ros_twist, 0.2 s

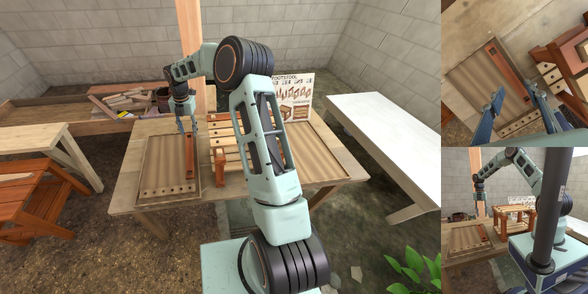R 598 191 904, -1 -1 -100, -33 -94 1, 53. Base. Camera -3 123 1457, 65 -10 -75, -15 -99 0

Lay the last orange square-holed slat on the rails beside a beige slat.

twist: {linear: {x: -0.002, y: 0.041, z: -0.188}, angular: {x: 0.03, y: 0.01, z: 0.71}}
gripper: {position: 0.053}
cmd_vel: {linear: {x: 0.000, y: 0.000}, angular: {z: 0.00}}
